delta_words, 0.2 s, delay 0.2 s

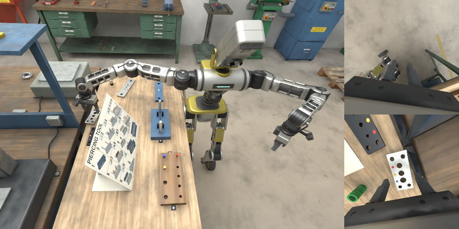R -465 856 815, 0 100 0, -99 0 14, 68. L 558 745 513, 1 100 0, -65 0 -76, 29. Base. Camera 921, 4 73 69, 100 -5 0

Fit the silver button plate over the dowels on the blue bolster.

R down 10 L right 0 B500500500
